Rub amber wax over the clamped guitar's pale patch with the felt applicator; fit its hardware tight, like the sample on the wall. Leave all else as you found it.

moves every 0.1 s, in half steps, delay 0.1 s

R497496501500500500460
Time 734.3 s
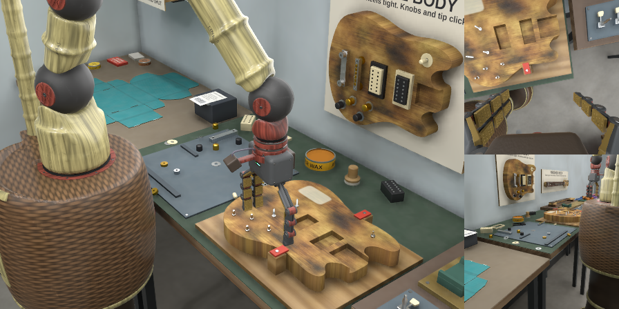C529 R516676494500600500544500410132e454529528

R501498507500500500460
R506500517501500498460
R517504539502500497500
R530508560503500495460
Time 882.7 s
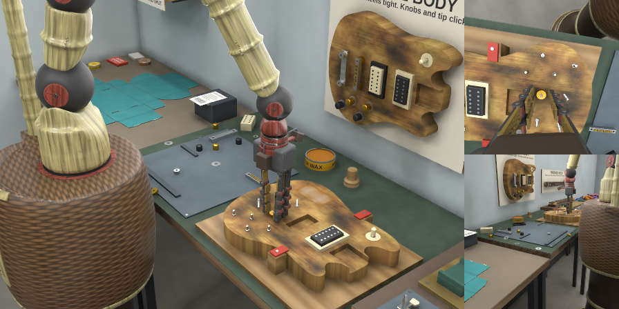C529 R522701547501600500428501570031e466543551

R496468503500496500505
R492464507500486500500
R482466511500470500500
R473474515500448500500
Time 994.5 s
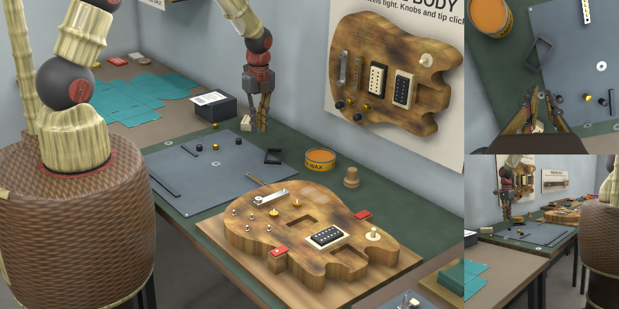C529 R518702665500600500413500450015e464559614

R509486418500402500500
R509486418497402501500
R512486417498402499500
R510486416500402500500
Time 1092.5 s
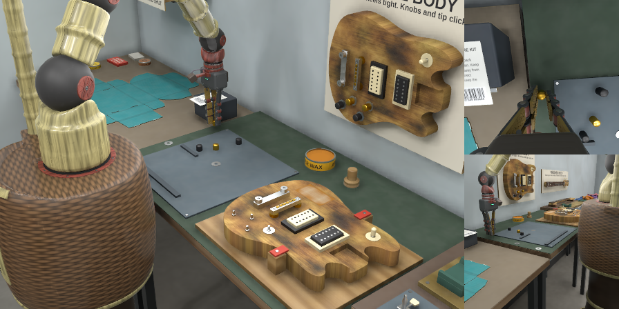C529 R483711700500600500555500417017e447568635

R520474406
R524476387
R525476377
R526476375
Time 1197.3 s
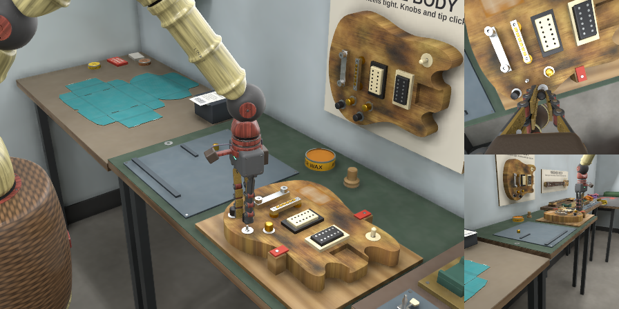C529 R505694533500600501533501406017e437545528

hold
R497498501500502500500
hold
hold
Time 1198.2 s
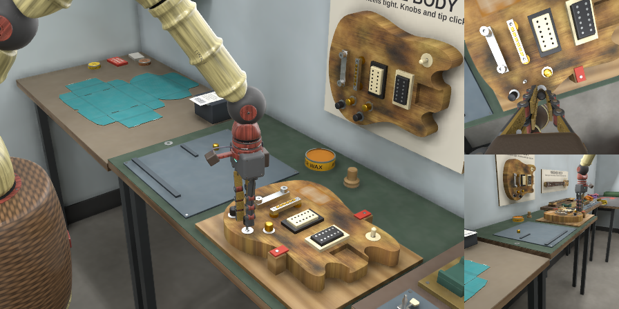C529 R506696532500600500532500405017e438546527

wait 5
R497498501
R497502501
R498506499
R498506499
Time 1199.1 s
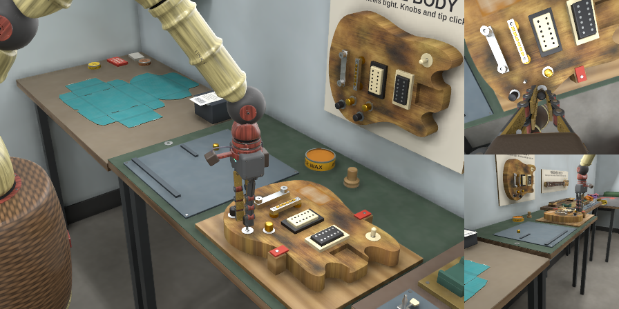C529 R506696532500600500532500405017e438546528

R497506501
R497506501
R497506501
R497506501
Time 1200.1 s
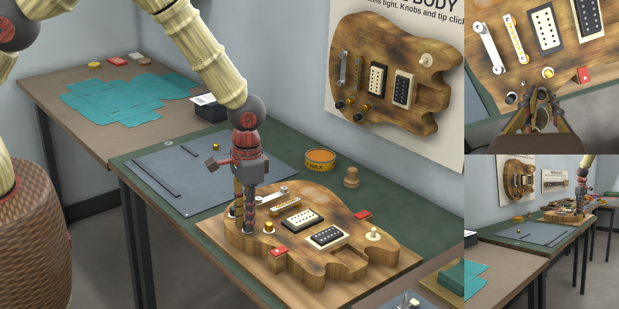C529 R506700532500600500532500405017e440548528

hold
hold
hold
hold
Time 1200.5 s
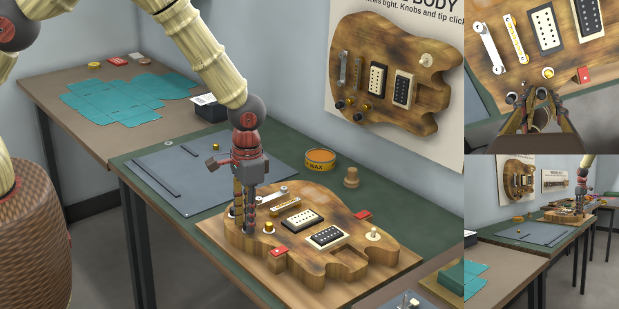C529 R506700532500600500532500405029e440548528

hold
R497486501
R497474501
R497470501
R496474503
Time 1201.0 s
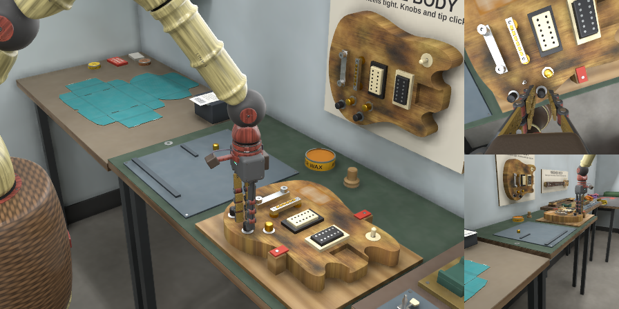C529 R506697532500600500532500405029e439547528

R497484501
R499492502
hold
R497496501500500500471
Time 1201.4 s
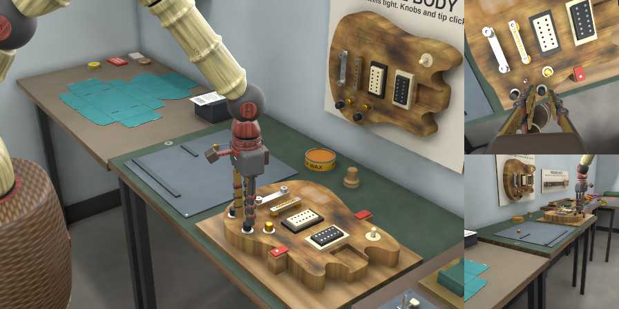C529 R506694532500600500532500405029e437545528

hold
hold
hold
hold
hold
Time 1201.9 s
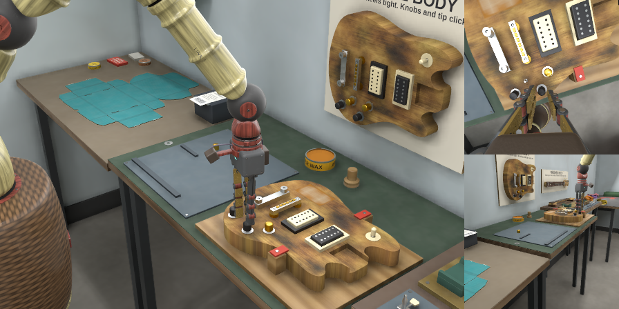C529 R506694532500600500532500405024e437545528

hold
hold
hold
hold
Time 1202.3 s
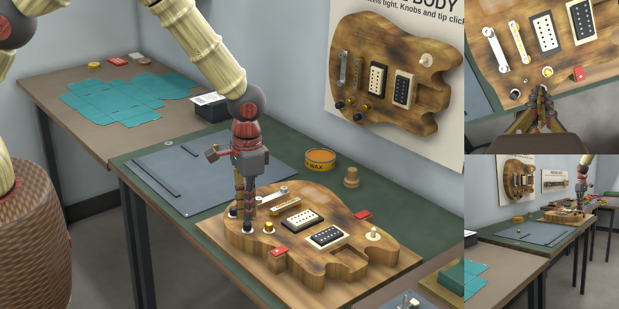C529 R506694532500600500532500405000e437545528

R497502501
R497506501
R497510501
R497512501
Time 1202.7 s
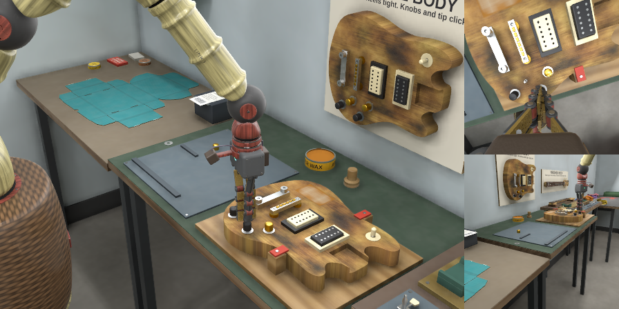C529 R506695532500600500532500405000e438546528

R497514501
R497516501
R497520501
R497522501
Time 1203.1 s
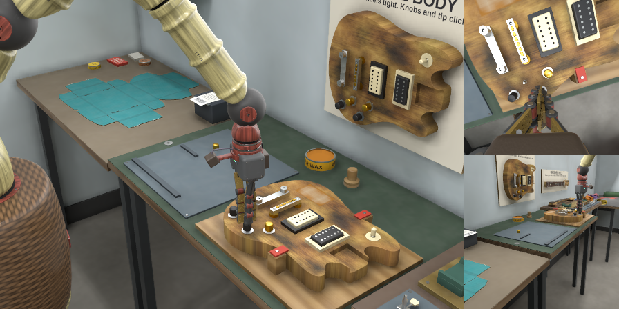C529 R506697532500600500532500405000e439547528

hold
hold
R496516503
R496510503
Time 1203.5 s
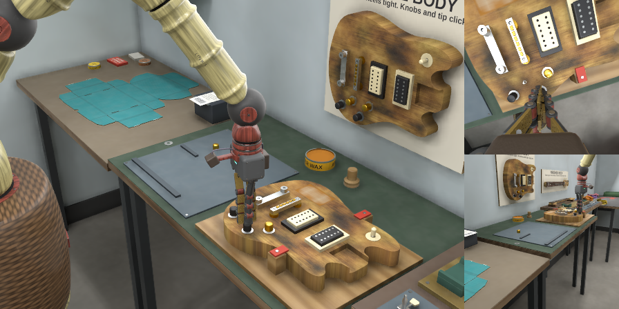C529 R506697532500600500532500405000e439548528

R496496503
R494482506501498498540
R487470520501492498540
R474464538500484500540
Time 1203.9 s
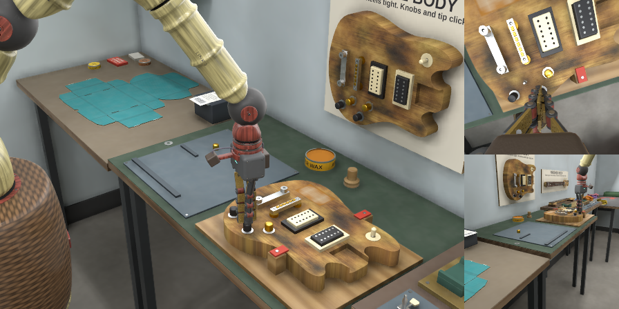C529 R506696532500600500532500405000e438546528

R460472567500474500540
R451484592500466500540
R444496608499460502540
R443502615501456503540
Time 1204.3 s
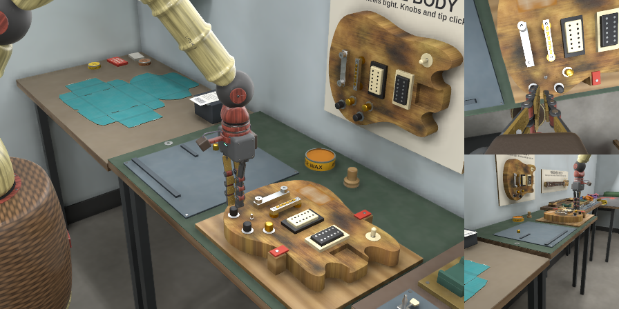C529 R499691546500600499549499413012e432541535

R440508615502454501540
R440510615502454501540
R437514616502454501532
R439518617502456501500
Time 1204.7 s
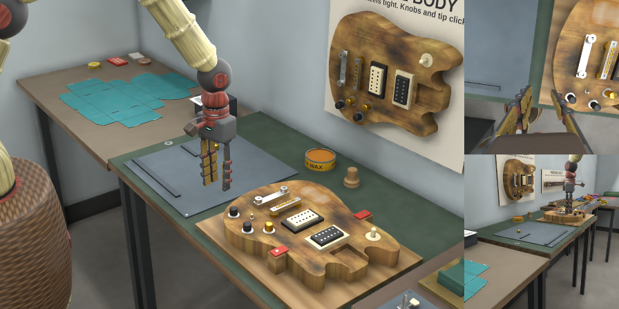C529 R488693568500600499572499431043e427540549

R440518615502456501500
R443518615503456502500
R443518615503454502500
R443518615502454501500
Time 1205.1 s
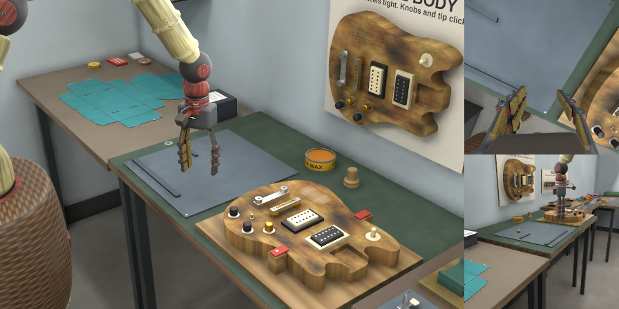C529 R476697594500600498591499459070e422543564

R440518615502456501500
R440518615503456502500
R443518615503454502500
R443518615503454504500
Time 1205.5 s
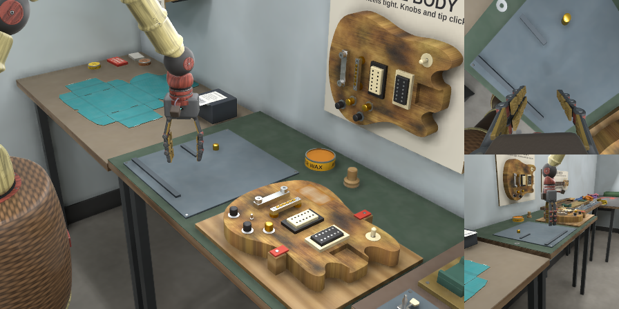C529 R462702623500600498600500495070e416548580

R442518616503456504500
R442518616503456502500
R443518615503456499500
R444518608502458501500
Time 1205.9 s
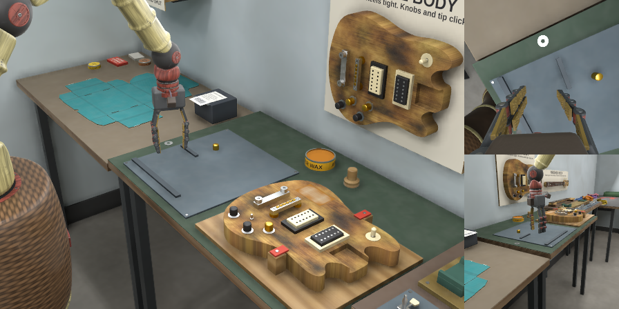C529 R451706645498600498597502525070e410557594

R454518591503464502500
R465516570503472502500
R478510543503482502500
R489506519502492501500
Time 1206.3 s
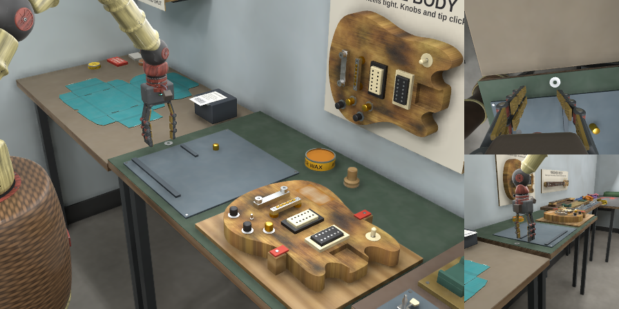C529 R439711669499600498584502554070e404566606

R497500505503498499500
hold
R499496497
hold
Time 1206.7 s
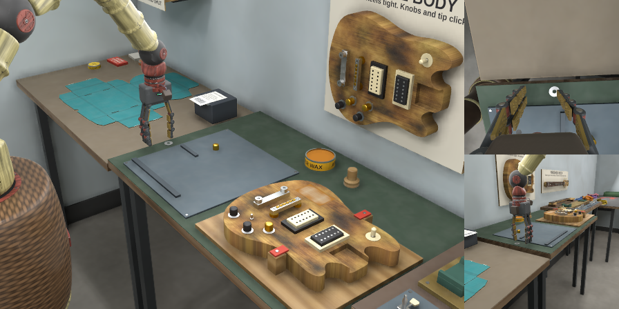C529 R438712672499600499582502557070e403568607

hold
hold
R500496496
R501496494
R501496494
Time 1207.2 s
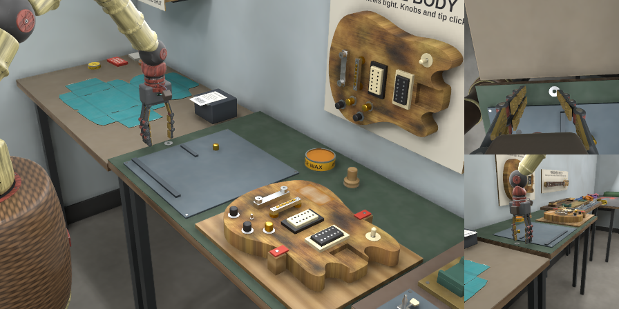C529 R438712672499600499582502557070e403568607

hold
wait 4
R499498497
R499502497
R497508496
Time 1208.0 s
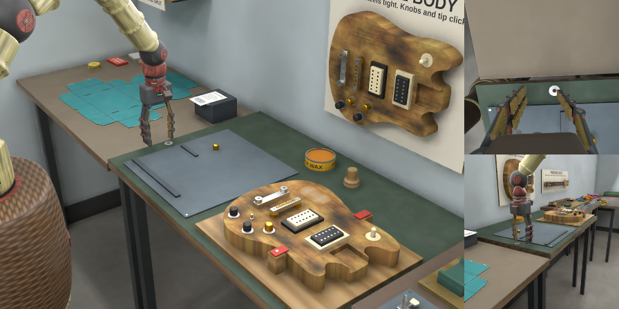C529 R438712671499600499582502557070e403568607

R497512496
R499512497
R499510497
R499506497
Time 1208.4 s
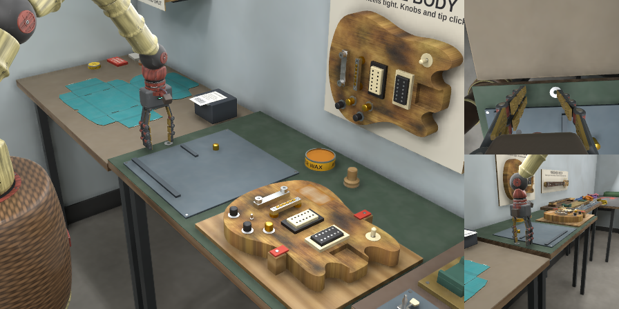C529 R438715671498600499582502557070e404570608

R499502497
hold
hold
R496502495
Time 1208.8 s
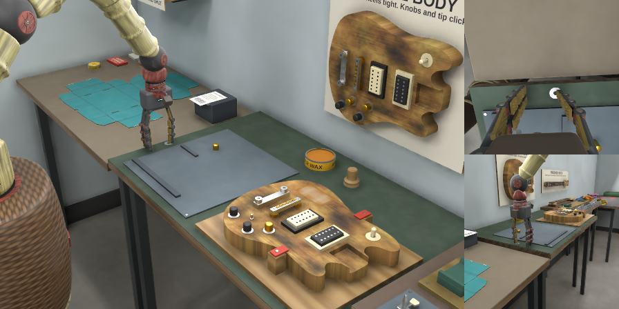C529 R438716671499600499582501557070e404570608

R494502494
R489502491
R484502487
R481502485
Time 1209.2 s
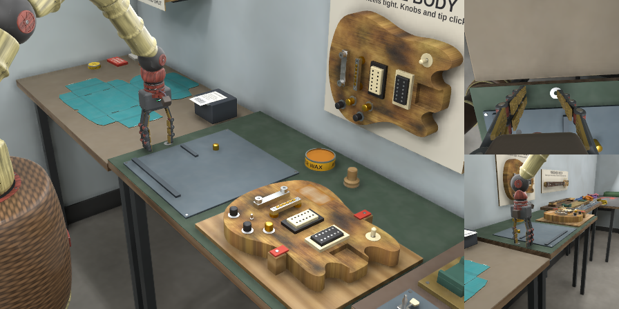C529 R438716671499600500582501557071e403570608

R479502484
R478502481
R478502481
R478502481
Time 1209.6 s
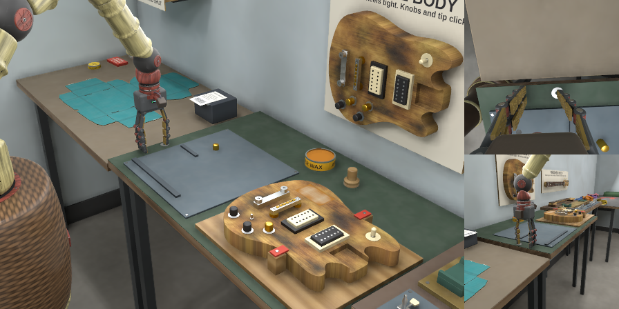C529 R434716669500600500582500557071e402568607

R478502481
R478502481
R480502482
R480502482
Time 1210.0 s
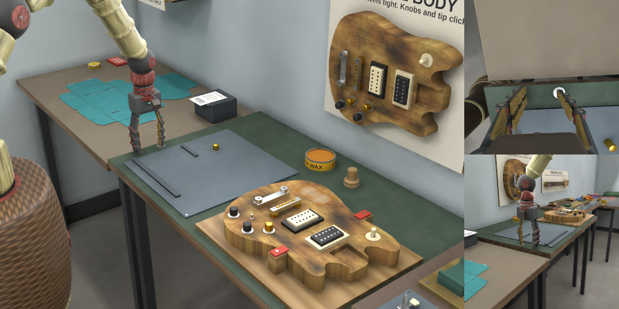C529 R430716666500600500582500557071e400565607

R478502483
R478502481
R478502481
R479502484
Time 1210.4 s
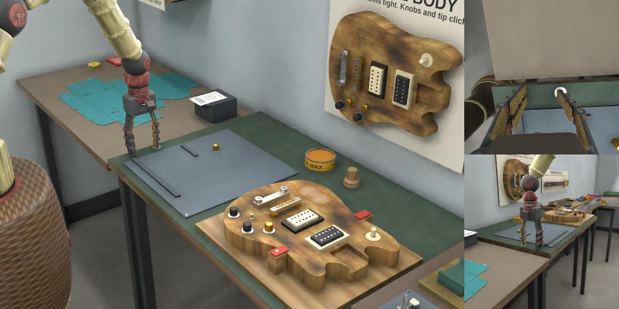C529 R426716663500600500582500557071e398564606

R479502484
R480502482
R480502482
R484502484
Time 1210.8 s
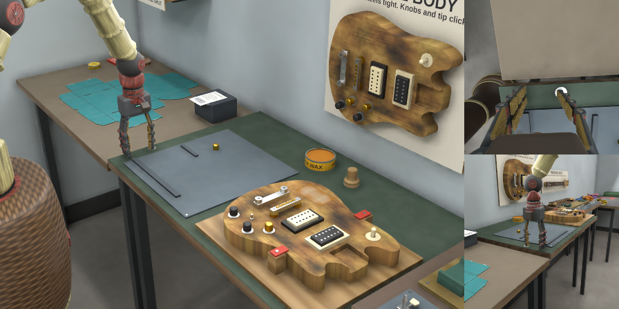C529 R423716661500600500582500557071e396562605

R486502488
R491502491
hold
hold
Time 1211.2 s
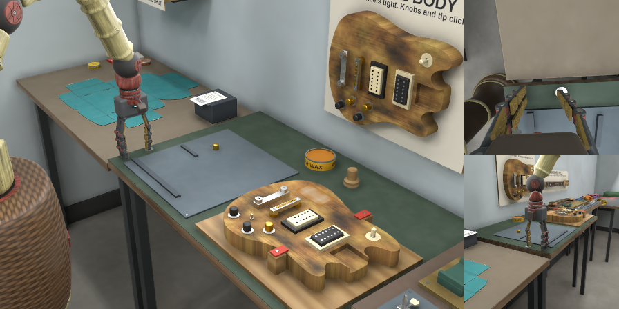C529 R421716660500600500582500557071e395561605

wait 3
R497496496499500502500
R498494495
R501490498498500503500
R503486502
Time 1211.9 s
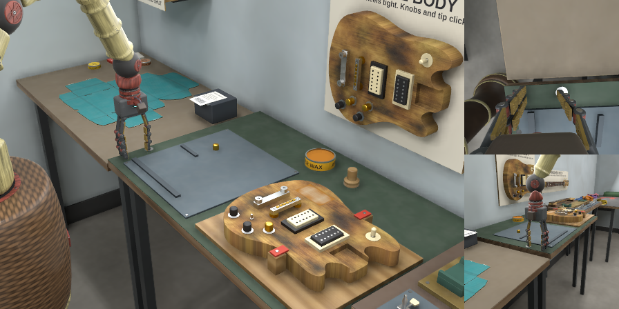C529 R421716659499600499582501557070e395561605

R508486507
R510492506499500502500
R509496505
R505500503
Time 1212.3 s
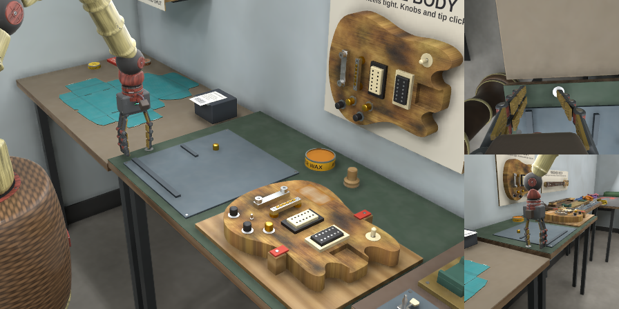C529 R422715661498600499582503557070e396561605

R503504502
R500508500
R499508497
R497504496
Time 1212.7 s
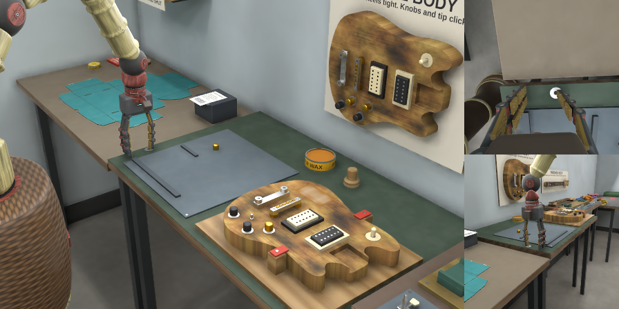C529 R423716662497600498582504557070e397563606

hold
hold
R496504495
R495504493
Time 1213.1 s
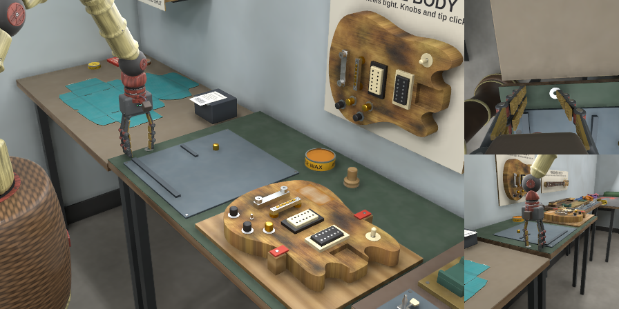C529 R424716662498600499582502557070e397563606

R490502490
R484502487
R480502482
R478502481
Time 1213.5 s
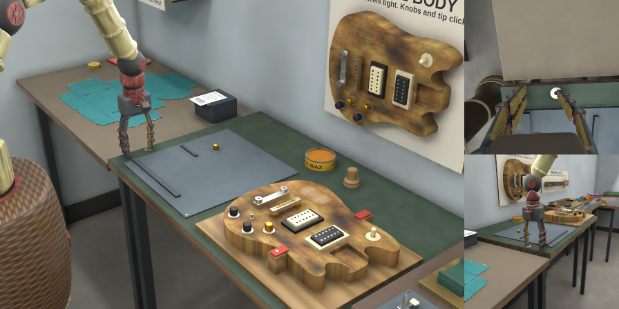C529 R423716661498600499582502557071e396562605

R478502481
R480502482
R480502482
R478502481
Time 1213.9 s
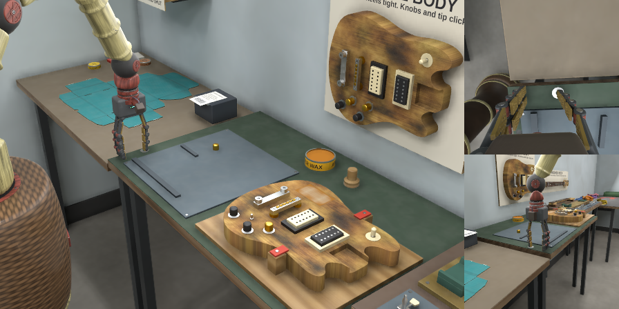C529 R419716659498600499582502557071e395560605

R478502481
R478502481
R480502482
R482502483
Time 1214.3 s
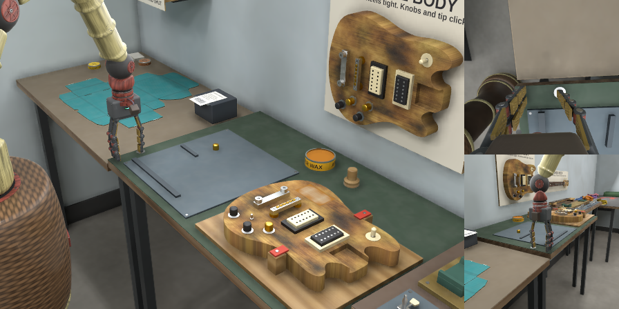C529 R415716656498600499582502557071e393559604

R480502482
R478502481
R478502481
R479502484
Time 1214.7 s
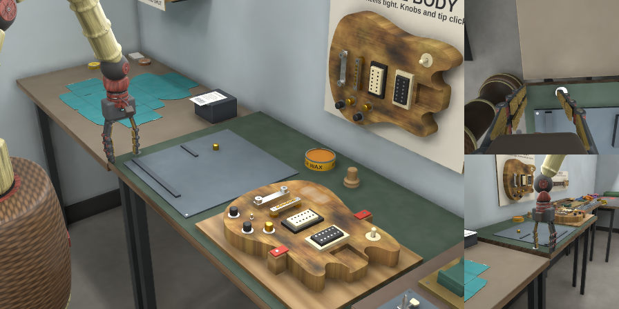C529 R412716654498600499582502557071e391557603

R479502484
R480502482
R480502482
R482502483
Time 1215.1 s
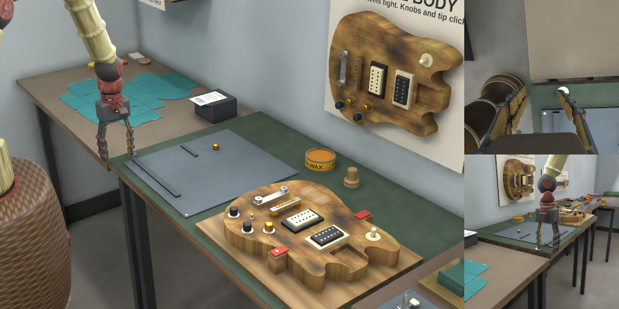C529 R408716651498600499582502557071e389556603

R482502483
R480502482
R484502484
R488502489
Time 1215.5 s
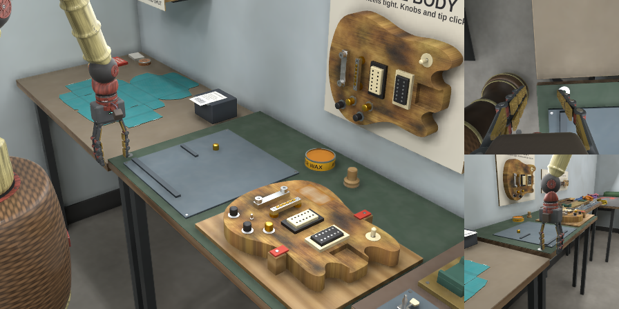C529 R404716649498600499582502557071e387555602

R491502491
hold
hold
hold
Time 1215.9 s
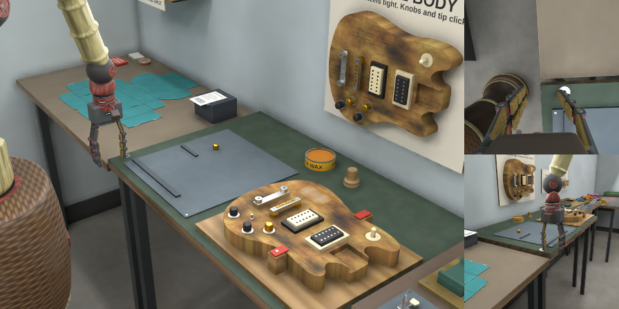C529 R403716648498600499582502557071e386554602

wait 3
R497494496
R497492496
R503490499
R506488501
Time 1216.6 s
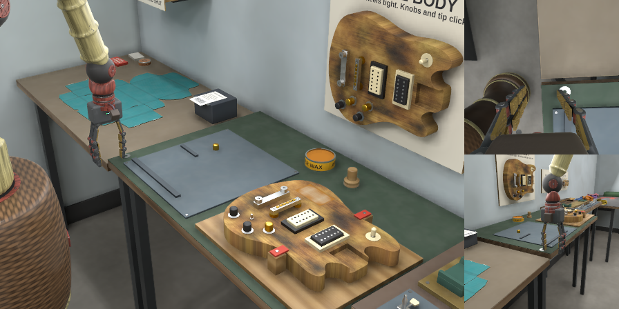C529 R402716647497600498582503557070e386554602

R509490505
R511492509
R512494511
R510494510
